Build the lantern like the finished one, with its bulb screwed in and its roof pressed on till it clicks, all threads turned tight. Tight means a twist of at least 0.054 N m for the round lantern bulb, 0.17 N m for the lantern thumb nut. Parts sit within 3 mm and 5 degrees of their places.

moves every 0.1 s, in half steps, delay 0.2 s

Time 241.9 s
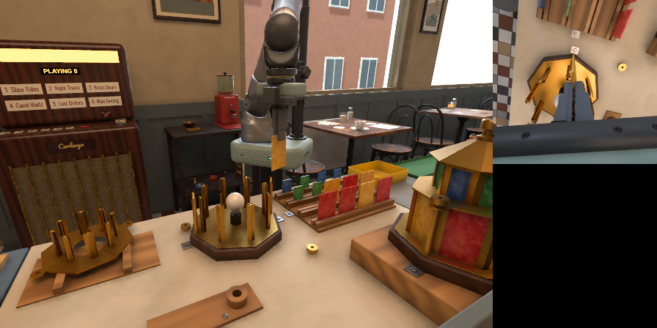C518 R514531404500600500577500436001e530440487

R402502471500446500500e452518462
R402504471498448499500e450520461
R402504471498452499500
R411506475500460500500
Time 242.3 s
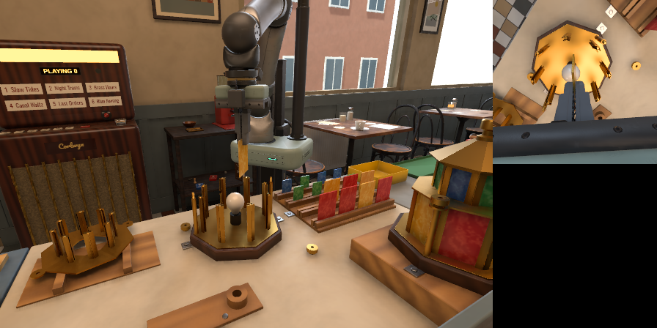C518 R493531397500600501596500473001e520444478

R427510478499470502500
R454516486499482502500
R479524494
R494522498
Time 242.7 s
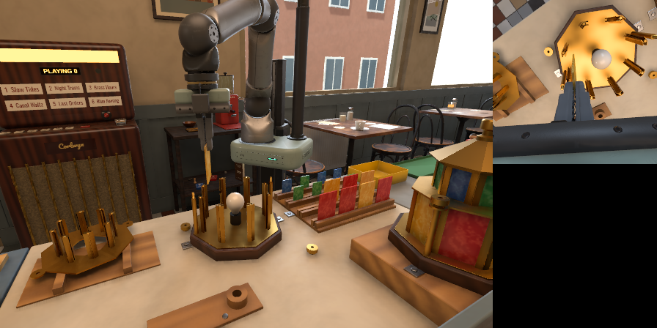C518 R473533391500600500600500503001e509449470

hold
hold
R498508499
R499518497
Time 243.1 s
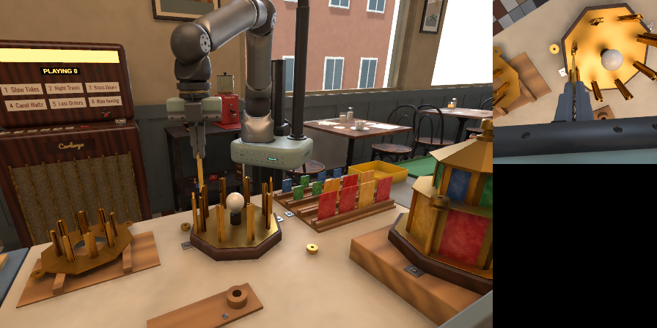C518 R470537391500600500600500506001e508451468

R501524498
R500530500
R499552502
R499572502
